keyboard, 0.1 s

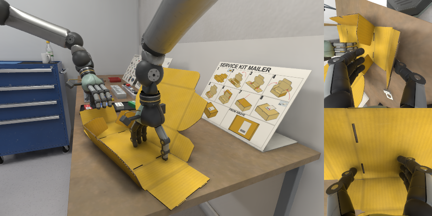R -27 290 496, 2 100 5, -70 -2 71, 104, tips 0 -61 144, 23 52 146, 0 61 147, -23 61 147. L -240 225 672, 42 78 -46, -52 62 58, 65, tips 0 43 145, 23 -40 146, 0 -40 147, -23 -40 147. Base. Camera 310, 1 31 95, 100 -3 0

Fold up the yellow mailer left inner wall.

R> z4 thumb 0 -1 0 index 0 2 -1 L> d7 r9 s8 x1
